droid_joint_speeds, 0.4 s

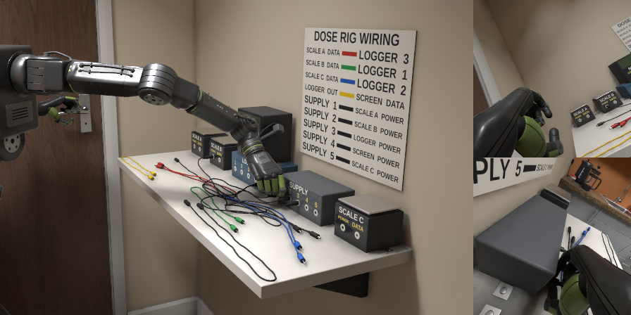R joints 84 89 -120 56 65 -67 127, 195 -830 21, 7 -19 -98, -77 -64 7, 5, tips 14 33 105, 18 60 108, 6 45 63, -10 43 56, -22 42 51. L joints 3 5 -23 125 50 -44 -26, 408 -65 168, 40 -71 -59, -42 43 -80, 9, tips 18 -30 106, 17 -65 108, 6 -43 74, -10 -40 66, -22 -39 60. Torso joints 458. Base. Camera -1179 -1130 504, 93 28 -25, 29 -96 1

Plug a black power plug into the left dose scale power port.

[0.14, 0.44, 0.27, 0.67, -0.41, -0.35, 0.09, 0.89, 0.005, 0.001, 0.001, 0.000, 0.006, 0.001, 0.000, -0.003, 0.017, 0.000, -0.003, 0.012, 0.002, -0.004, 0.012, 0.00, 0.00, 0.00, 0.00, 0.00, 0.00, 0.00, 0.91, 0.000, 0.000, 0.000, 0.000, 0.000, 0.000, 0.000, 0.000, 0.000, 0.000, 0.000, 0.000, 0.000, 0.000, 0.000, 0.000, 0.000, 0.000, 0.000]
